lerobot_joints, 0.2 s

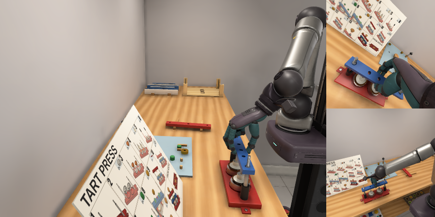R joints -64 13 -3 106 -43 49 87, 363 358 124, 0 2 -100, 100 -1 0, 26, tips 15 25 124, 23 66 125, 6 66 125, -10 43 56, -22 42 51. Torso joints 565. Base. Camera 540 1051 488, 8 -94 -32, -100 -9 0
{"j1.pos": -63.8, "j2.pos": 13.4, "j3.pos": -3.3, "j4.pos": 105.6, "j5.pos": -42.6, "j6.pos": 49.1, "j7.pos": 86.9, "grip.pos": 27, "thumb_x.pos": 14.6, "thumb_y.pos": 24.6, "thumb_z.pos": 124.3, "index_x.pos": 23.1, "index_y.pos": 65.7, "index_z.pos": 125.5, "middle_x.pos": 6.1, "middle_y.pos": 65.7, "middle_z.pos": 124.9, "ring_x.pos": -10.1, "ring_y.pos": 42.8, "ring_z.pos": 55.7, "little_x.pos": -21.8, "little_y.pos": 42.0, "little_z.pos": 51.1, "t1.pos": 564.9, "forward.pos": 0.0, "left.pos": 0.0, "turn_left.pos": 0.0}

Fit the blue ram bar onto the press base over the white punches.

{"j1.pos": -63.9, "j2.pos": 14.0, "j3.pos": -3.5, "j4.pos": 106.1, "j5.pos": -43.2, "j6.pos": 48.2, "j7.pos": 87.9, "grip.pos": 12, "thumb_x.pos": 17.6, "thumb_y.pos": 53.5, "thumb_z.pos": 114.4, "index_x.pos": 21.4, "index_y.pos": 50.7, "index_z.pos": 120.6, "middle_x.pos": 5.6, "middle_y.pos": 51.8, "middle_z.pos": 119.0, "ring_x.pos": -10.6, "ring_y.pos": 42.3, "ring_z.pos": 56.0, "little_x.pos": -21.2, "little_y.pos": 41.6, "little_z.pos": 51.4, "t1.pos": 565.0, "forward.pos": 0.0, "left.pos": 0.2, "turn_left.pos": 0.0}
